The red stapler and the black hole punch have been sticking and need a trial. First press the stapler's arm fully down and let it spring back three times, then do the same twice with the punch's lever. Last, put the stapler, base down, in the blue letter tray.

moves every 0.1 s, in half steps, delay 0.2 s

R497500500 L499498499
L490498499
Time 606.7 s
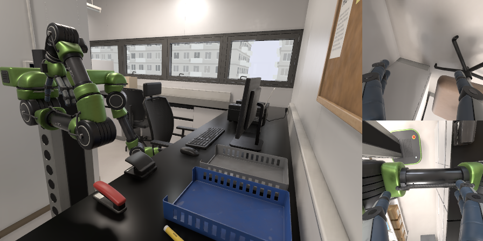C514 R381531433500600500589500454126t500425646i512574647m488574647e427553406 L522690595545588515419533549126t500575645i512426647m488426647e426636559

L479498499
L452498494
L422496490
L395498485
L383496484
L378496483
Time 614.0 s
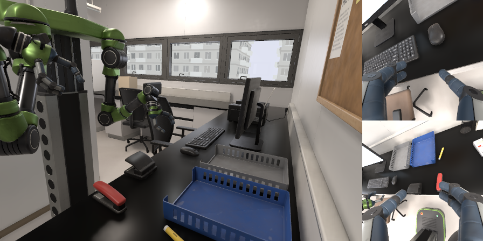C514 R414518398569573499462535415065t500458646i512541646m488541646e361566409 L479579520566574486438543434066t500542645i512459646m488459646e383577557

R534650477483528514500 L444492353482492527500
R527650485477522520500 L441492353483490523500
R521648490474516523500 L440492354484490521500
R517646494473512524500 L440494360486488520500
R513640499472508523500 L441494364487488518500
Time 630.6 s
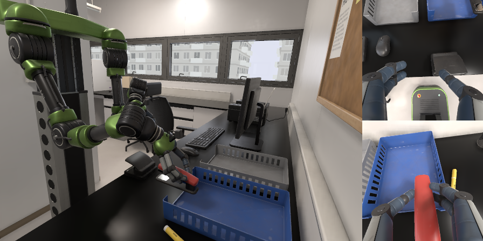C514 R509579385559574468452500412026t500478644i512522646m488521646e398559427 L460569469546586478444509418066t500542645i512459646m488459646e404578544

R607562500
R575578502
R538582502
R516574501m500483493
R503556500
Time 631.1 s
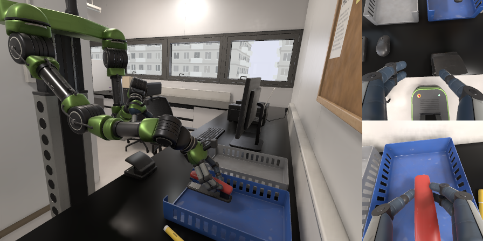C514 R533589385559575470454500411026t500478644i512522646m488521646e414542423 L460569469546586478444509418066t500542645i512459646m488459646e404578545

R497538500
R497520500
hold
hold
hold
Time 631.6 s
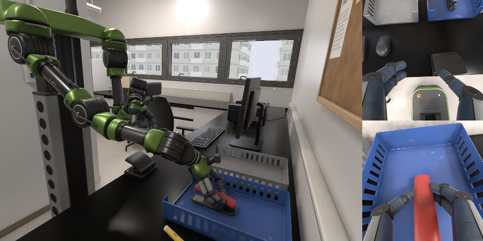C514 R534598385559574469454500411026t500478644i512522646m488520646e416539423 L460569469546586478444509418066t500542645i512459646m488459646e404578545

hold
Rt500516495i500486496m500487495
Rt500505499i500495499m500496499
R497498500t500499500i500501500m500501500
R499496501t500498500i500502500m500502500
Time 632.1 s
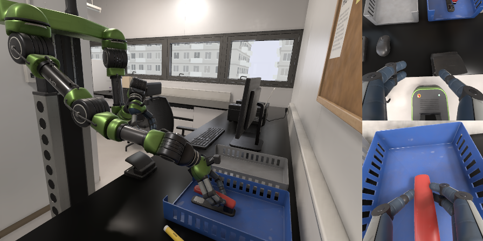C514 R534599385560574469454500411027t500477645i512522646m488521646e416539423 L460569469546586478444509418066t500542645i512459646m488459646e404578545

Rt500498499i500504500m500503500
R499492501t500497500i500505501m500504500
R496482501t500488500i500513501m500514500
R492466503t500478500i500520500m500521500
R483440508t500477500i500522500m500524500
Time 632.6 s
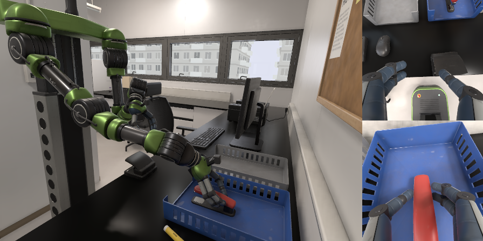C514 R534598385559575469454500411040t500471645i512528646m488527646e416539423 L460569469546586478444509418066t500542645i512459646m488459646e404578545

R474416514t500485500
R463398520
R452396525
R443406528
R442420529i500501500
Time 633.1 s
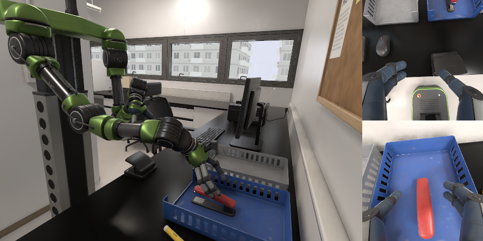C514 R530583387560574470454500411084t500449645i512550646m488550647e410547425 L460569469546586478444509418066t500542645i512459646m488459646e404578545

R450440524
R463460520
R477478511
hold
R494494503
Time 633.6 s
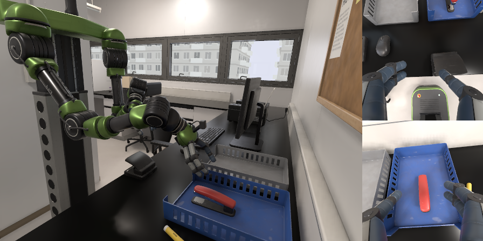C514 R521572391559574469454500411085t500449645i512550646m488551647e404554428 L460569469546586478444509418066t500542645i512459646m488459646e404578545

hold
hold
R499498501
hold
hold
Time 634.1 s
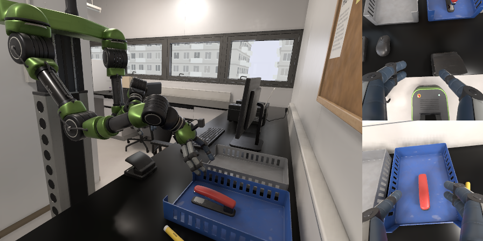C514 R520571392559575469454500411085t500449645i512550646m488551647e404554428 L460569469546586478444509418066t500542645i512459646m488459646e404578545

hold
hold
hold
hold
hold
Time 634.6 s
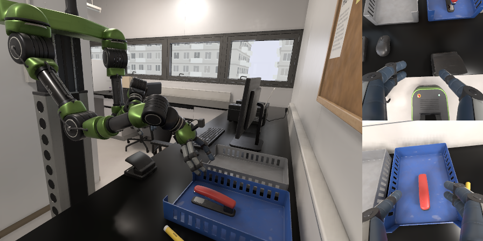C514 R521572392559575469454500411085t500449645i512550646m488551647e404554428 L460569469546586478444509418066t500542645i512459646m488459646e404578545

done
